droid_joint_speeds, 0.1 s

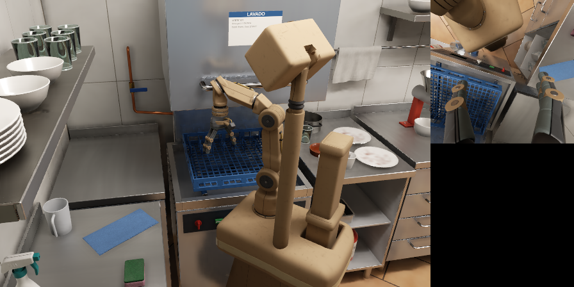R joints -6 -4 82 -46 134 -111, 258 35 327, -6 5 -100, 38 93 3, 106, tips 0 -63 122, 10 62 123, -10 62 123. Torso joints 477. Camera -407 1038 974, 50 -73 -47, -82 -57 0

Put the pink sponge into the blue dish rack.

[-0.65, 0.18, 0.28, 0.72, -0.78, 2.07, 0.00, 0.000, 0.000, 0.000, 0.000, 0.000, 0.000, 0.000, 0.000, 0.000, 0.000]
